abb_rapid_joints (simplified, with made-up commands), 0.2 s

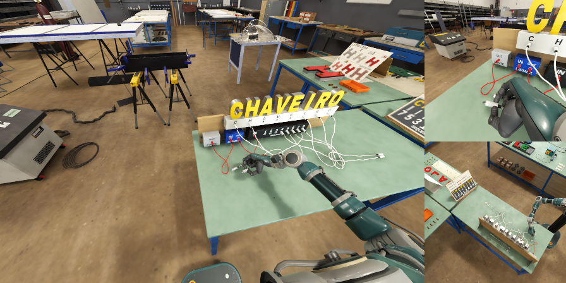R joints -1 56 -8 99 94 -51 -5, 466 -252 76, -13 57 -81, 97 24 2, 1, tips 17 34 106, 19 56 108, 6 45 65, -10 43 57, -22 41 52. Torso joints 763. Base. Head -11 46. Camera 132 -21 666, 68 -14 -72, -20 -98 0
MoveAbsJ [-1.4,56.1,-7.7,99.0,93.7,-51.2,-4.8], v10, fine, tool0;
g_MoveTo 1.0;
Set_thumb [17.2,34.4,106.4];
Set_index [18.8,56.0,108.1];
Set_middle [6.3,44.7,65.2];
Set_ring [-9.7,42.6,57.3];
Set_little [-21.5,41.0,52.1];
Set_torso [763.4];
Set_base [0.0,0.0,0.0];
Set_head [-11.5,45.8];

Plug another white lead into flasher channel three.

MoveAbsJ [-9.6,60.8,-0.9,105.1,91.4,-45.0,5.6], v200, fine, tool0;
g_MoveTo 0.2;
Set_thumb [17.5,37.8,105.1];
Set_index [19.5,52.1,105.9];
Set_middle [6.3,44.7,65.4];
Set_ring [-9.8,42.8,57.1];
Set_little [-21.2,41.0,52.1];
Set_base [0.0,-0.1,0.0];
Set_head [-11.4,45.8];
